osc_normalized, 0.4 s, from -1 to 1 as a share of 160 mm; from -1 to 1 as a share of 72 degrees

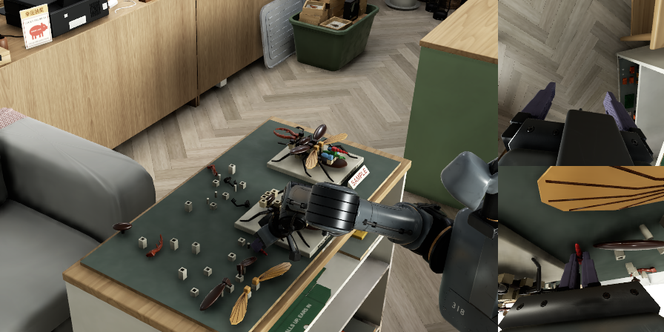R 250 -624 877, 11 -57 -82, 98 20 -1, 10. L 462 -37 707, 0 0 -100, 0 -100 0, 94. Base. Camera 1135 634 2110, -47 -70 -54, -84 55 2

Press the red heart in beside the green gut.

[0.000, 0.000, 0.095, 0.000, 0.000, 0.000, 1.00, 0.000, 0.000, 0.000, 0.000, 0.000, 0.000, -1.00, 0.000, 0.000, 0.000]
